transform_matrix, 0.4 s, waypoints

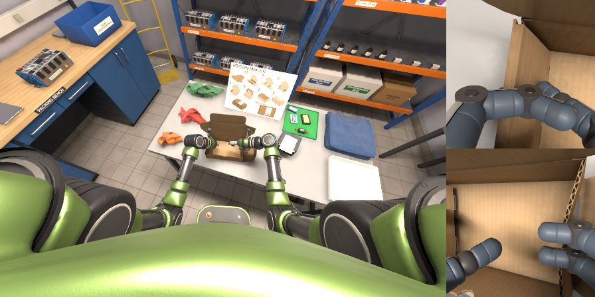R 520 -50 67, 29 38 -88, 7 -92 -38, 29, tips 0 -24 130, 12 22 130, -12 22 130. L 537 120 49, 47 12 -87, 1 -99 -13, 1, tips 0 22 144, 12 22 99, -12 -15 149. Base. Camera 93 3 871, 45 3 -89, 6 -100 0
right matrix: 0.953 0.069 0.294 0.520 -0.050 -0.923 0.381 -0.050 0.297 -0.378 -0.877 0.067; gripper: 0.029; thumb: 0.000 -0.024 0.130; index: 0.012 0.022 0.130; middle: -0.012 0.022 0.130
left matrix: 0.882 0.009 0.472 0.537 -0.053 -0.992 0.119 0.120 0.469 -0.130 -0.874 0.049; gripper: 0.001; thumb: 0.000 0.022 0.144; index: 0.012 0.022 0.099; middle: -0.012 -0.015 0.149
base: 0.000 0.000 0.000

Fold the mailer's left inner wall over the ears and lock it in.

right matrix: 0.955 0.070 0.287 0.520 -0.051 -0.918 0.393 -0.049 0.291 -0.390 -0.873 0.060; gripper: 0.034; thumb: 0.000 -0.024 0.129; index: 0.012 0.029 0.133; middle: -0.012 0.026 0.132
left matrix: 0.882 0.011 0.472 0.537 -0.047 -0.993 0.111 0.121 0.469 -0.120 -0.875 0.048; gripper: 0.000; thumb: 0.000 0.020 0.144; index: 0.012 0.019 0.098; middle: -0.012 -0.001 0.140
base: 0.000 0.000 0.001
